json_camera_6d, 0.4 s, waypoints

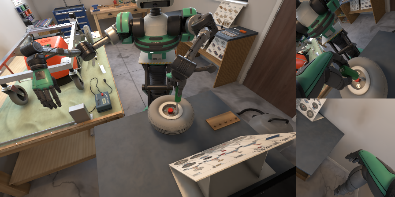R -418 -5 644, 7 73 68, 39 61 -69, 95, tips 15 -8 124, 21 102 126, 4 102 125, -12 103 122, -27 100 104. L 142 -35 652, 7 73 68, 0 69 -73, 24, tips 16 -27 124, 24 -67 125, 6 -64 126, -10 -43 56, -22 -42 51. Base. Camera 690, -7 -72 -69
{"right": {"position": [-0.418, -0.005, 0.644], "rotation": [0.920, -0.316, 0.234, 0.386, 0.612, -0.690], "gripper": 0.095, "thumb": [0.015, -0.008, 0.124], "index": [0.021, 0.102, 0.126], "middle": [0.004, 0.102, 0.125], "ring": [-0.012, 0.103, 0.122], "little": [-0.027, 0.100, 0.104]}, "left": {"position": [0.142, -0.035, 0.652], "rotation": [0.998, -0.049, -0.049, -0.002, 0.685, -0.728], "gripper": 0.024, "thumb": [0.016, -0.027, 0.124], "index": [0.024, -0.067, 0.125], "middle": [0.006, -0.064, 0.126], "ring": [-0.010, -0.043, 0.056], "little": [-0.022, -0.042, 0.051]}, "base": [0.000, 0.000, 0.000]}

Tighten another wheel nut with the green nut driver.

{"right": {"position": [-0.418, -0.005, 0.644], "rotation": [0.920, -0.316, 0.234, 0.386, 0.612, -0.690], "gripper": 0.095, "thumb": [0.015, -0.009, 0.124], "index": [0.021, 0.102, 0.125], "middle": [0.004, 0.102, 0.125], "ring": [-0.012, 0.103, 0.122], "little": [-0.028, 0.102, 0.104]}, "left": {"position": [0.143, -0.035, 0.653], "rotation": [0.953, -0.252, 0.169, 0.295, 0.640, -0.710], "gripper": 0.030, "thumb": [0.015, -0.023, 0.124], "index": [0.024, -0.070, 0.126], "middle": [0.006, -0.068, 0.126], "ring": [-0.010, -0.043, 0.056], "little": [-0.021, -0.042, 0.051]}, "base": [0.000, 0.000, 0.000]}
